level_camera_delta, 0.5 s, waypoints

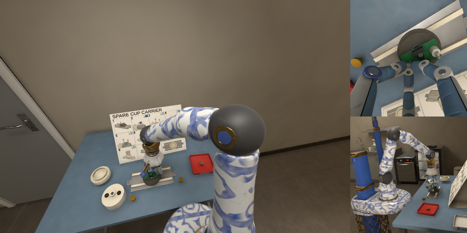R -99 597 340, 0 100 0, -66 0 75, 9, tips 0 -12 146, 10 6 146, -12 7 146. Base. Camera 678, 0 60 80, 100 0 0

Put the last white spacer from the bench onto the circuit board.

R500512500499500500491t500507496i491495495m511495494 B500500500
